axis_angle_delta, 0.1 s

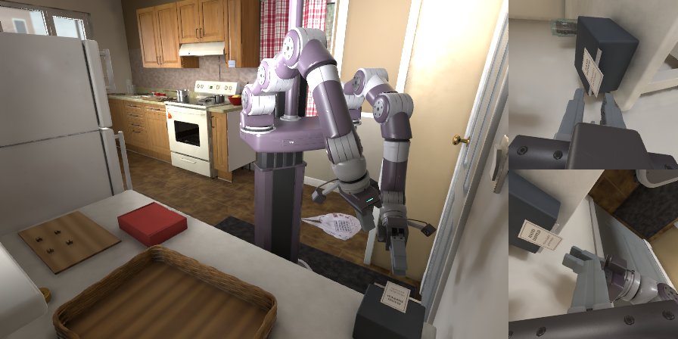R 550 -82 203, 4 42 -91, -99 11 0, 0. L 610 -16 101, 75 -52 -41, -25 35 -90, 26. Base. Camera 1005 -536 566, -88 30 -36, 32 95 1

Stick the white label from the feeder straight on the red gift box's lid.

right position: 0.0 0.0 0.0
left position: 0.3 -0.2 -0.4
base: 0.0 0.0 0.0
